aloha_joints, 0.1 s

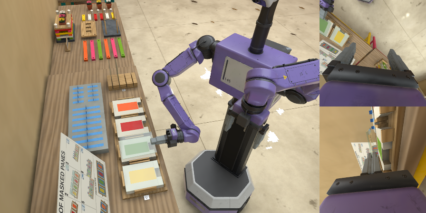R joints 56 29 71 97 -146 -145 87, 520 -191 29, 84 -54 -3, -5 -1 -100, 2. L joints 152 24 36 76 3 -112 62, 528 221 423, 0 0 -100, 0 100 0, 94. Torso joints 805. Base. Camera 1121 405 1054, -54 -50 -68, -70 72 2
[2.657, 0.414, 0.626, 1.322, 0.045, -1.960, 1.076, 1.00, 0.980, 0.504, 1.234, 1.688, -2.547, -2.531, 1.519, 0.03, 0.805, 0.000, 0.000, 0.000]

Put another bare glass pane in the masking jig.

[2.658, 0.414, 0.626, 1.323, 0.045, -1.961, 1.076, 1.00, 0.986, 0.494, 1.211, 1.658, -2.548, -2.492, 1.502, 0.00, 0.805, 0.000, 0.000, 0.000]
